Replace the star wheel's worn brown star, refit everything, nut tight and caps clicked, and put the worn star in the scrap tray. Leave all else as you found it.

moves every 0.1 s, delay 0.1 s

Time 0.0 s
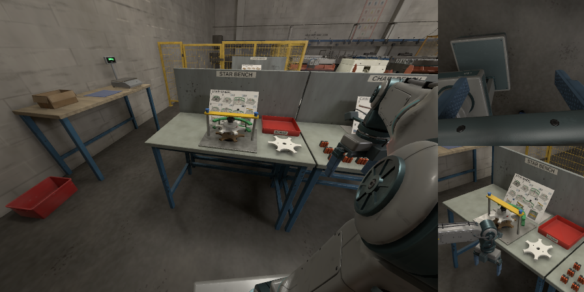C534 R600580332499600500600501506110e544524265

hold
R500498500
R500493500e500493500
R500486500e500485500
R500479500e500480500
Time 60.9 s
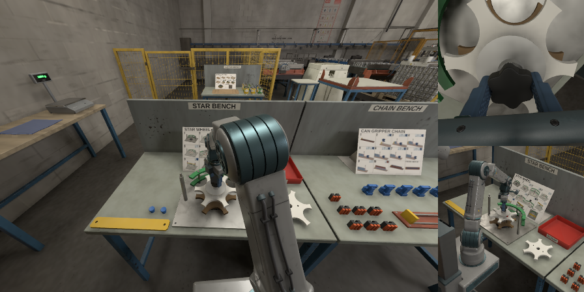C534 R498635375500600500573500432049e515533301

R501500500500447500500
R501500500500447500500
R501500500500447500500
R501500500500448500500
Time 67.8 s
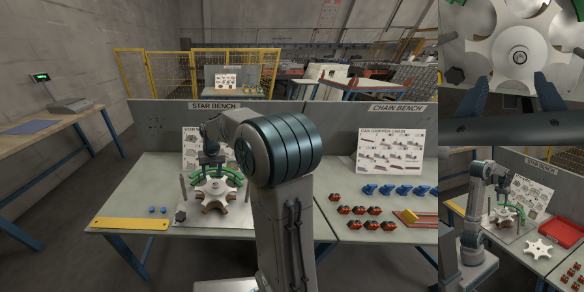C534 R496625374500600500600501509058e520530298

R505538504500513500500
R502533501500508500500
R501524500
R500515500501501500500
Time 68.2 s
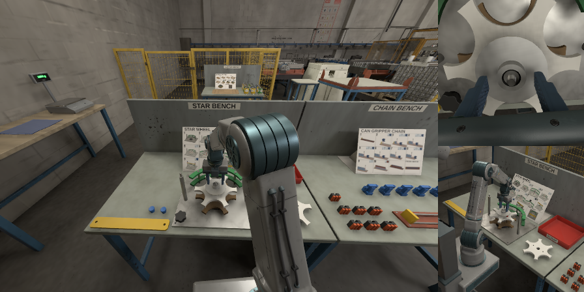C534 R498640375500600500600500496058e518533304

R500508499
hold
hold
R500499500500500500470
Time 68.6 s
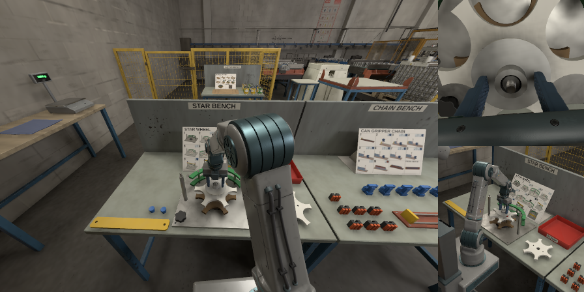C534 R498641375500600500600500495058e517534304

hold
hold
hold
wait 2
R500490500
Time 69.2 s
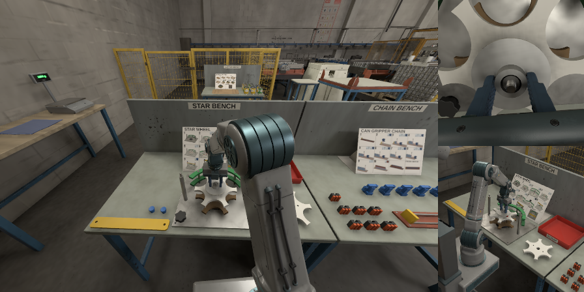C534 R498641375500600500600500495039e517534304

R500478500
R500466500
R502460499
R509464494
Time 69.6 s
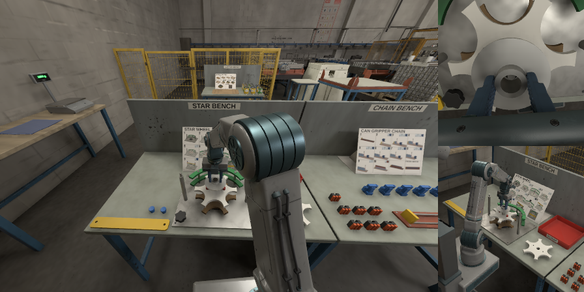C534 R498629375500600500600500495039e520531299

R518474488
R529491479
R538505472
R542514469
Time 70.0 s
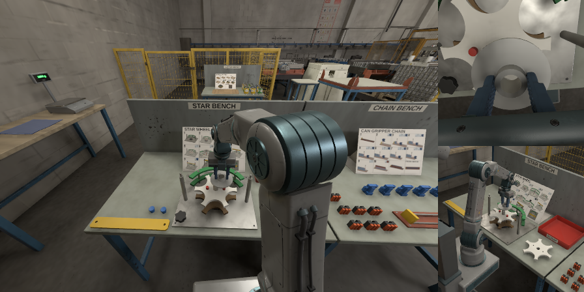C534 R509624366499600500600501495039e527527289

R542519470
R539523472
R535527474
R527536480
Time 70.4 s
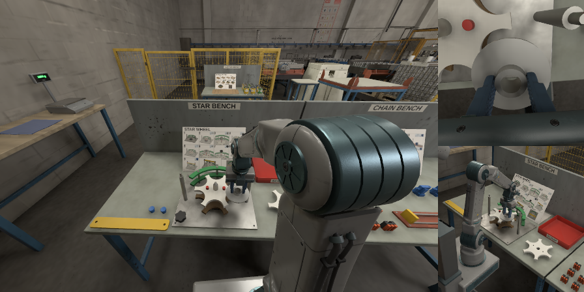C534 R526634354499600500600501495039e533525282

R519546487
R511552493
R506551496e485511539
R502541498e487511535
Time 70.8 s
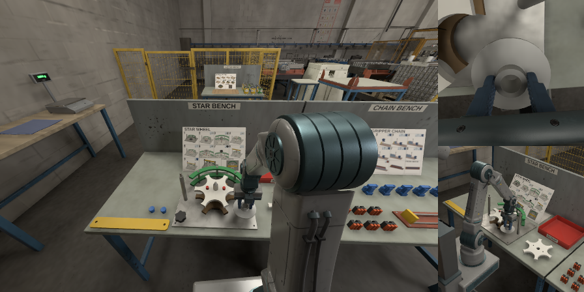C534 R532657350500600500600500495039e529528295

R500529499e492510526
R500519499e497508517
R500512500
R500505500
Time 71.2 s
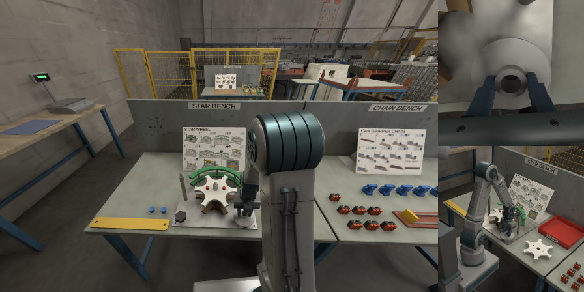C534 R532665350500600500600500495039e527532303

hold
R500501500
hold
R500499500
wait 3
R500500500500500500514
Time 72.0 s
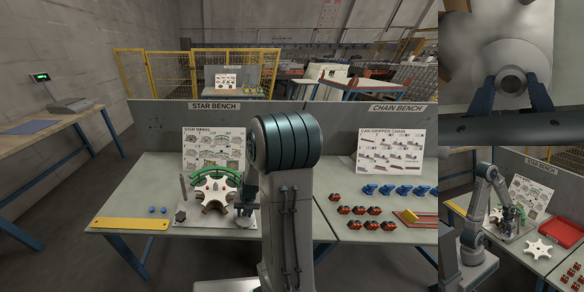C534 R532665350500600500600500495039e527531303

hold
hold
hold
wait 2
R500492500
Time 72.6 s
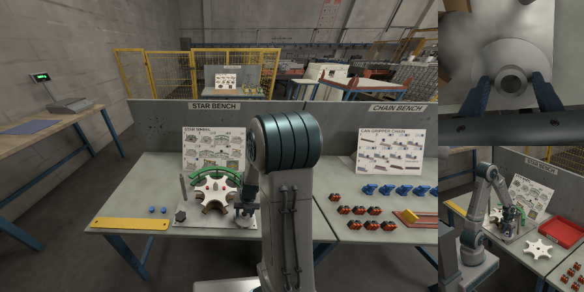C534 R532665350500600500600500495053e527532303

R500482500
R499467501502500500500
R497457502504500499540
R493451503505500499540
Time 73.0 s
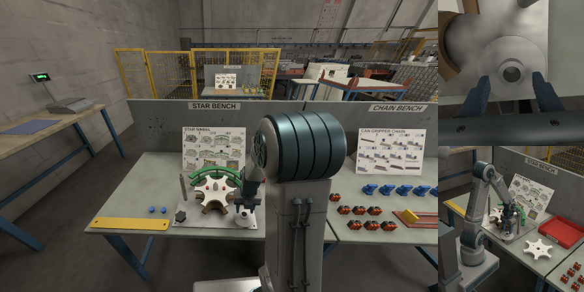C534 R531649351500600504600500495089e529527291

R488452505505500500536
R479458508505500500500
R469468511504500500500
R460484514504500500500
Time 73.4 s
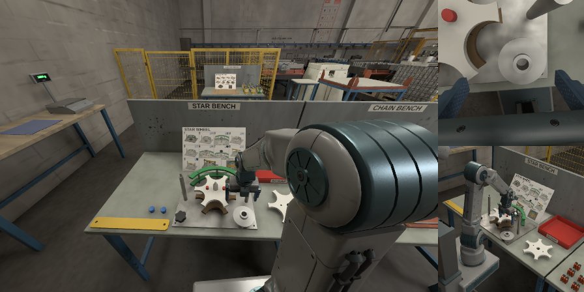C534 R522634354500599511600500495110e533524277

R454498516505500500500
R452509516505500500500
R454515515505500500500
R466520512504500500500
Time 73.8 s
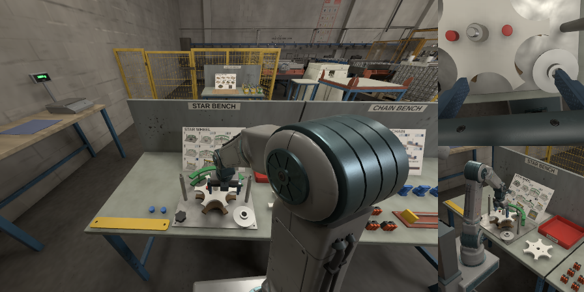C534 R501637361501598518600500495110e526526284

R479524507503500500500
R491525503502500501500
R497523501
R501518500
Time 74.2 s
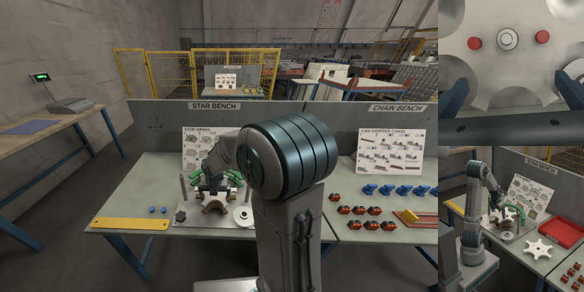C534 R497648363501598520600500495110e520528291

R501513500
R500507499
hold
hold
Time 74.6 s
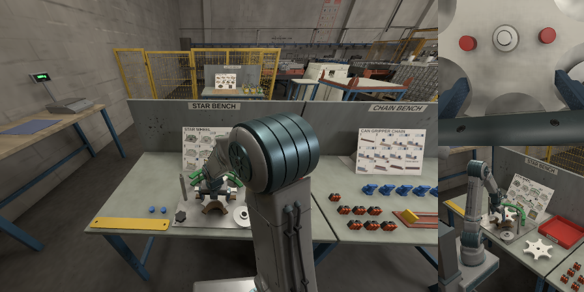C534 R497650362501598520600500495110e519529294

R501500500
R501500500500500500480
hold
R500500500
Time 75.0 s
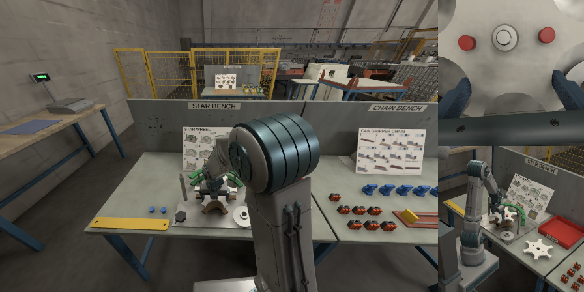C534 R497650362501598520600500495101e519529294

hold
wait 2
R500490500
R500478500
R500464500
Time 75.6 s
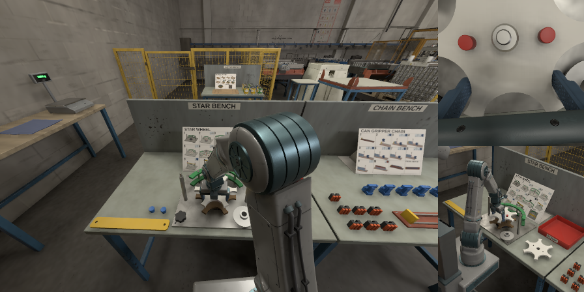C534 R498648362501598520600500495101e521528291

R500456501
R499451501
R498448501
R494446502
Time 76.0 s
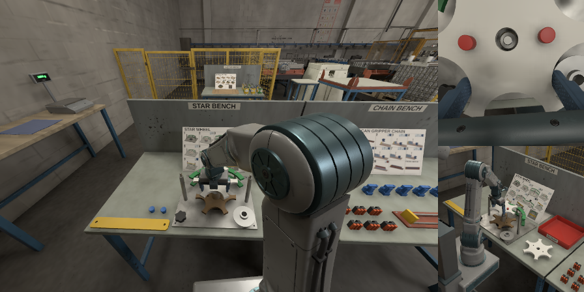C534 R497626363501598520600500495101e528525281

R489445503
R481448505
R473453508
R463462511
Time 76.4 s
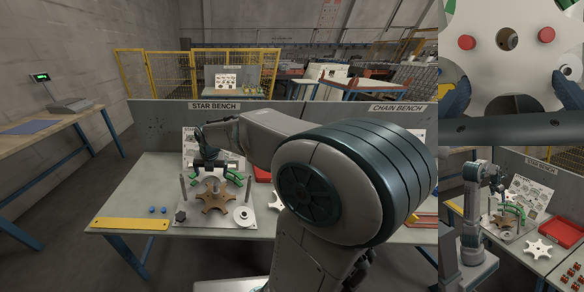C534 R491606364501598520600500495101e529524278

R456472513
R450485514
R447495515
R446504515
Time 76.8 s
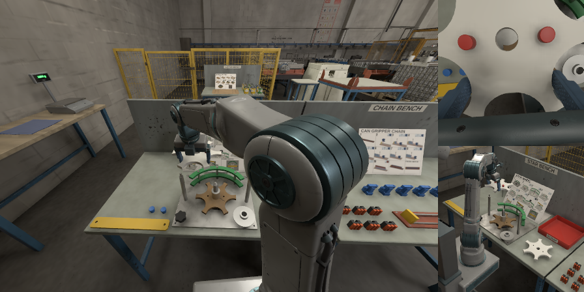C534 R472596370501598520600500495101e518528288

R447510515
R448516514e463519523
R449519514
R451523513
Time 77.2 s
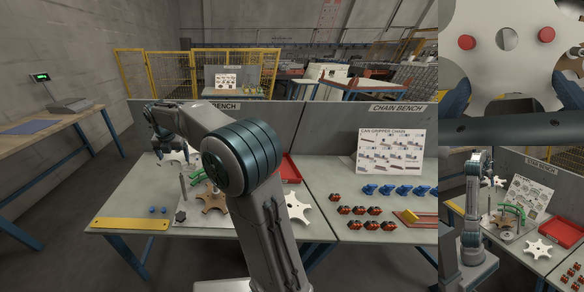C534 R446603377501598520600500495101e502536299

R454527513
R457532513
R460536512
R465541510
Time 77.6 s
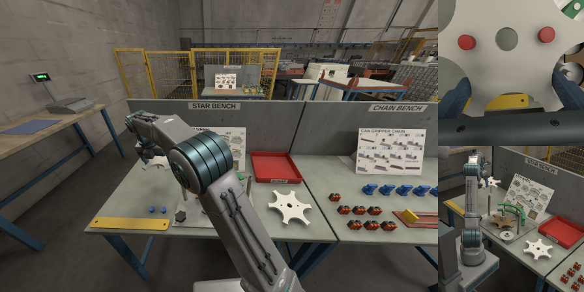C534 R427616382501598520600500495101e488549308

R470545508
R476549507
R482552505
R490554503
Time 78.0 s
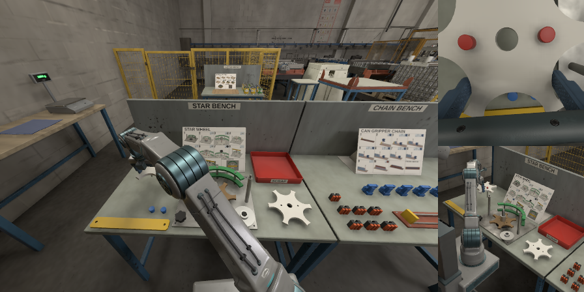C534 R416637385501598520600500495101e478561314

R495554502
R499555501
R500554501
R501546500
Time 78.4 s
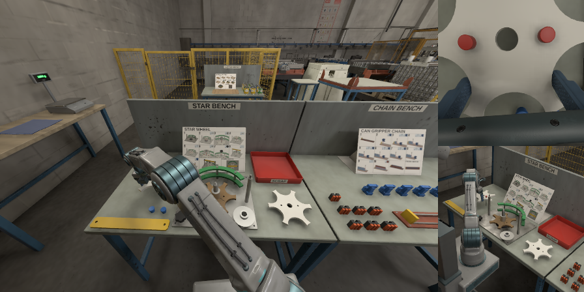C534 R414661386501598520600500495101e473570318

R501535500
R501523500
R501515500
R501507500
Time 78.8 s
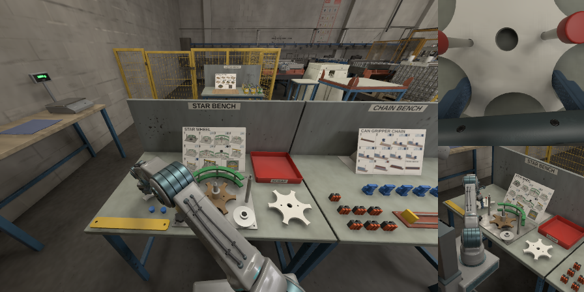C534 R414673386501598520600500495101e470576319

hold
hold
hold
R500499500500500500500
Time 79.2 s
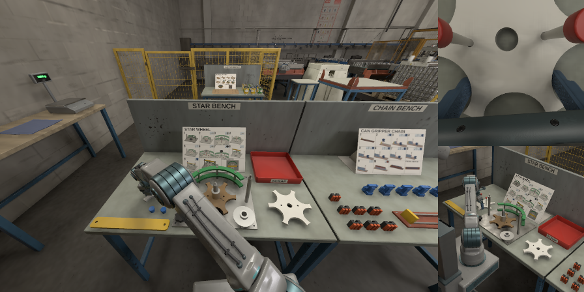C534 R414673386501598520600500495101e470576320

hold
hold
hold
hold
R500500500500500500510
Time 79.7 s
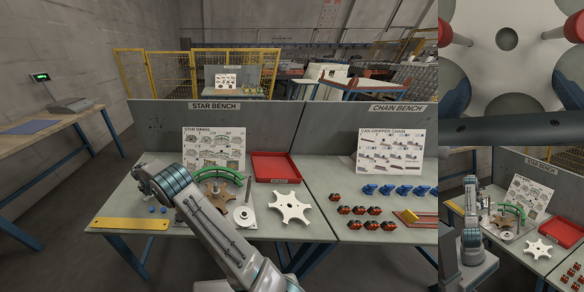C534 R414673386501598520600500495101e470576320

hold
hold
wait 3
R501490500501500501500
R501479500
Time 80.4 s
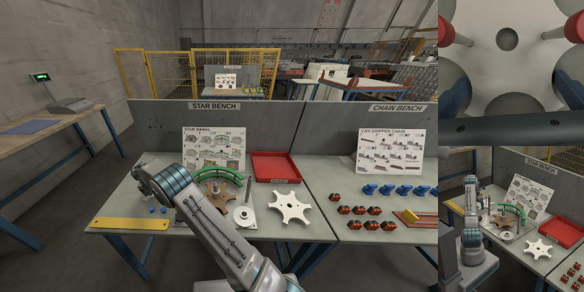C534 R415672386501598521600500495110e471575319

R501463500499500500500
R502453499498500500460
R505446499498500500460
R509445498498500500460
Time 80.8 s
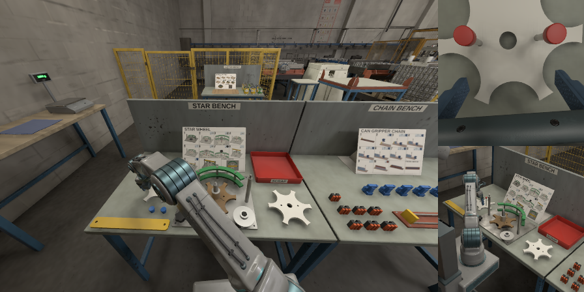C534 R415656386500598519600500495092e475566317

R512445499497500500485
R516446498497500500500
R522448497497501500500
R528451497
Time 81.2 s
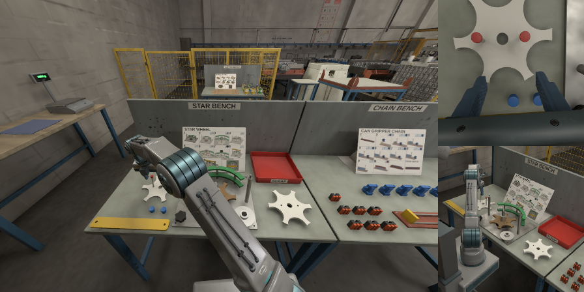C534 R421633385500599516600501495062e483556314

R534457496498500500500
R540462495497499500500
R546470494497500499500
R551478495498500499500
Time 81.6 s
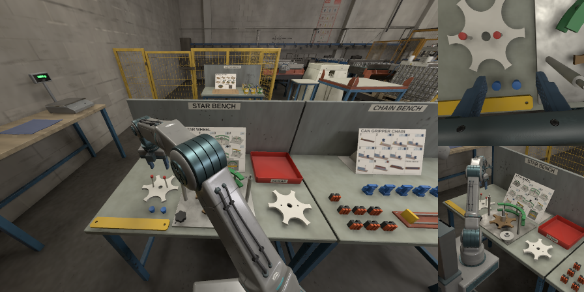C534 R436615383500599512600501495062e495544309

R554486494498500500500
R555491494497500500500
R556498494497500499500
R555504494497500499500
